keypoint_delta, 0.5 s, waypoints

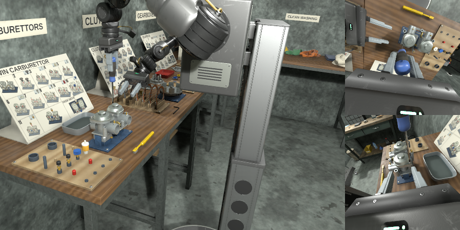R -172 420 1186, -33 42 -84, -93 0 37, 48. L -222 294 1125, 5 100 -1, -28 1 -96, 33. Base. Camera 1428, 3 40 92, 100 -6 0

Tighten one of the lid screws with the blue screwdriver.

R499500501500501499500501499 L501505504487500540497501441 B500500500
